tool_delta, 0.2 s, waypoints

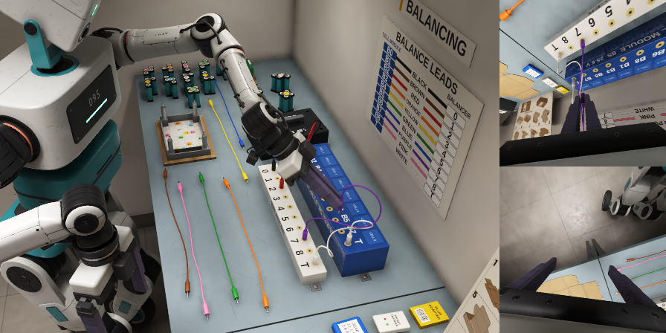R -222 789 550, 9 100 -3, 25 0 97, 128. L 197 795 865, 68 71 -18, 18 8 98, 11. Base. Camera 982, 0 63 78, 100 0 0

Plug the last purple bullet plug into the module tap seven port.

R500500500 L525508545499499500491 B499500500
